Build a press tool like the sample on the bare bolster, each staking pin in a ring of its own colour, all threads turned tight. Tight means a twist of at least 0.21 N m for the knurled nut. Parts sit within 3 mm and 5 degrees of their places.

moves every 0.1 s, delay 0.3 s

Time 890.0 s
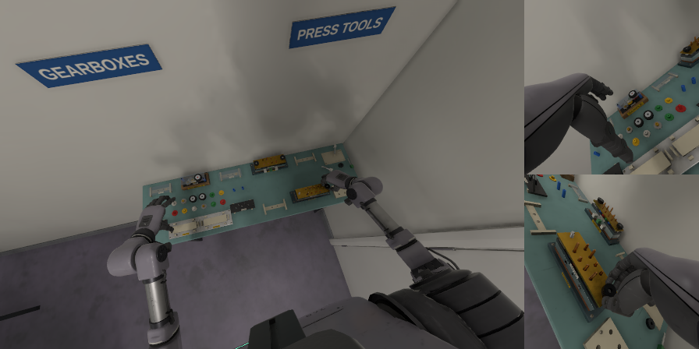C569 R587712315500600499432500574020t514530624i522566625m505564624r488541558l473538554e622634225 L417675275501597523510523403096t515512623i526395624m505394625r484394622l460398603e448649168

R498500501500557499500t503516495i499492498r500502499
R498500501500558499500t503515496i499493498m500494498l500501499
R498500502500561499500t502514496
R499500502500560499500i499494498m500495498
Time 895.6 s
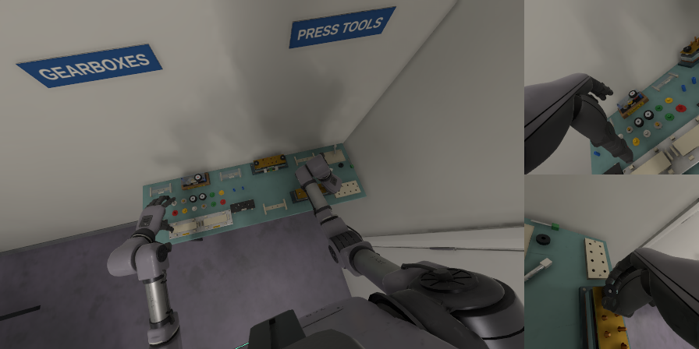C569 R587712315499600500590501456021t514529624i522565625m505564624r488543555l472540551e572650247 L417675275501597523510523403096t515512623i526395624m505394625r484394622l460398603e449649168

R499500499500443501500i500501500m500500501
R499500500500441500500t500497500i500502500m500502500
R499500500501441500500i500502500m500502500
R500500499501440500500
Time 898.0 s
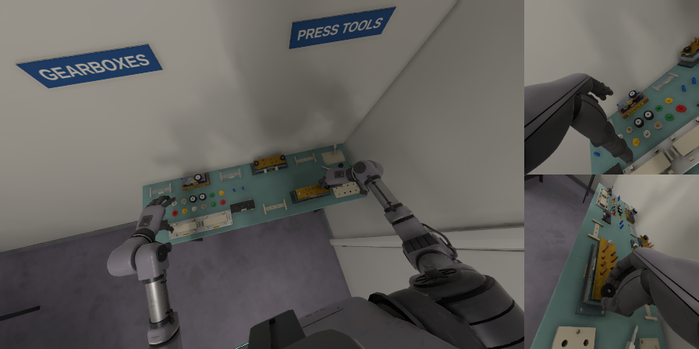C569 R587712315500600500402500519022t514529624i522566625m505564625r489540565l473538558e621633240 L417675275501597523510523403096t515512623i526395624m505394625r484394622l460398603e448649167

Rr500500497l500500498
R499500500500503500500r500501497l500501498
hold
Rt504516495r500501498l500501498
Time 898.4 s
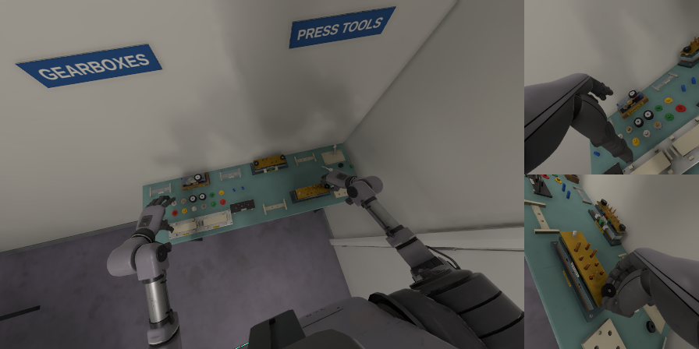C569 R587712315500600499431500572020t514529624i522565625m505563624r489540561l473538555e622634226 L417675275501597523510523403096t515512623i526395624m505394625r484394622l460398603e448649168

R499500499500506500500
R499500499500524500500
R498500499499541500500m500494498r500501499l500501499
R497500500500552500500
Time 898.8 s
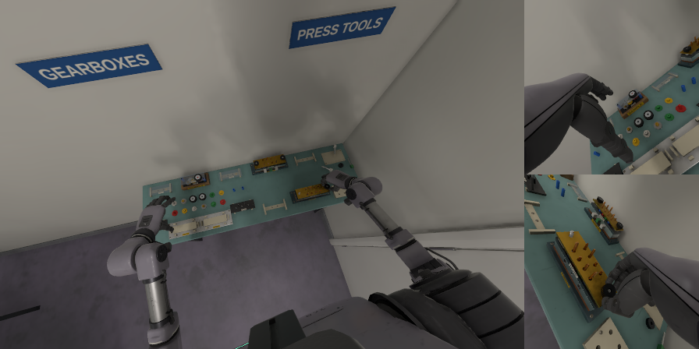C569 R587712315500600500432500574020t514529624i522565625m505563624r488541558l473539553e621635225 L417675275501597523510523403096t515512623i526395624m505394625r484394622l460398603e448649168

R497500500500557500500
R497500501500558500500
R498500501500559500500
R498500502500560499500
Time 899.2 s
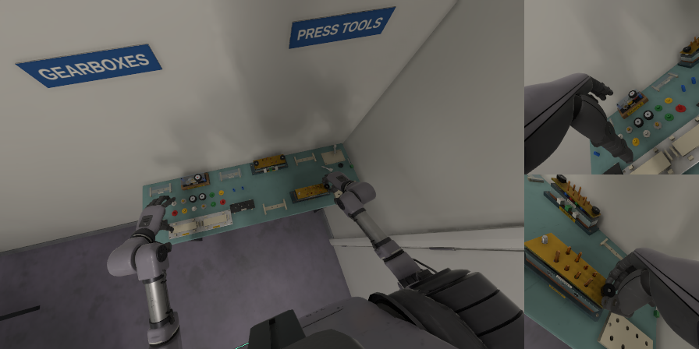C569 R587712315500600499474501597020t514529624i522565625m505563625r488542557l472540551e611641217 L418675275501597523510523403096t515512623i526395624m505394625r484394622l460398603e448649168

R498500502500560499500
R498499502500560499500
R499499503500560499500
R499499503500560499500
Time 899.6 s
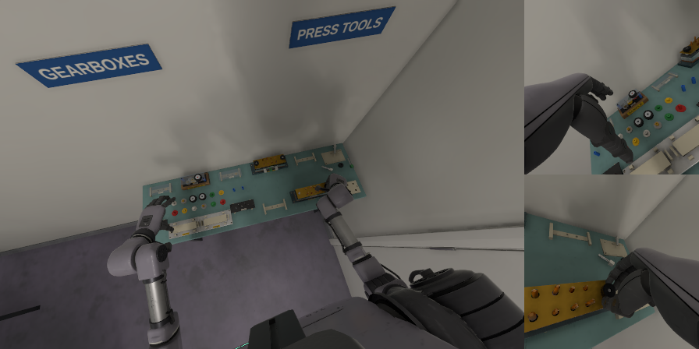C569 R579714315499600499552502585020t514529623i522565625m505563625r488542556l472540551e583651216 L409677274501597523511523403096t515512623i526395624m505394625r484394622l460398603e441651167

R500499503499561499500
R500499503499560499500
R501499503499559499500t504514496i499493498m500495498r500501499
R501499503499542499500t502506499i500497499m500498499
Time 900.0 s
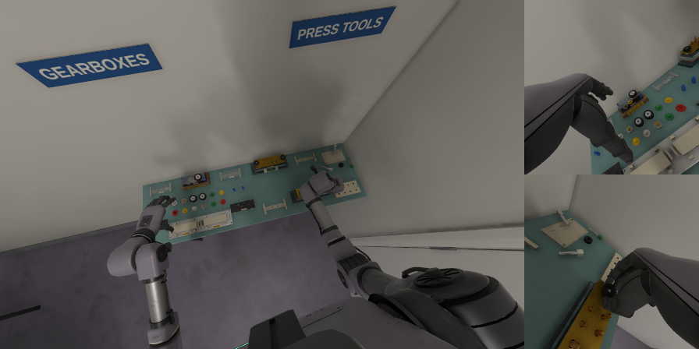C569 R579714315499600500598501519020t514529623i522565625m505563625r488542556l472540551e568654230 L409677274501597523511523403096t515512623i526395624m505394625r484394622l460398603e441651167

R501499502499517500500t500499500i500501500m500499500r500499500
R501499502500486500500m500500499r500499501
R500500502500460500500i500501500m500500499
R499500500500445500500t501500500i500501500m500500499
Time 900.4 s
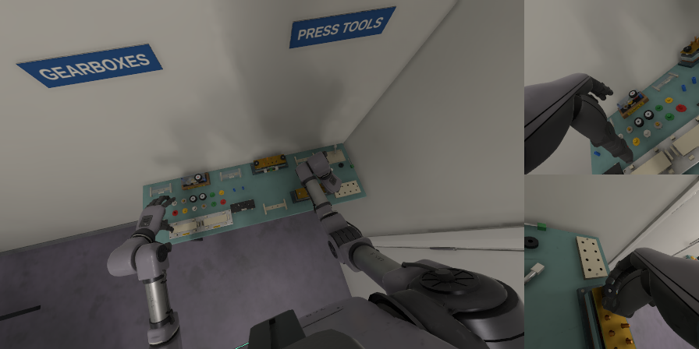C569 R587713315500600500585500447021t514529624i522565625m505564625r488543556l472540551e572649249 L417675275501597523510523403096t515512623i526395624m505394625r484394622l460398603e449649168

R499500499500441500500t500499500i500502500m500501500
R500499500501441500500i500501500
R499500500501441500500t500499500
R500500499500441501500i500499500
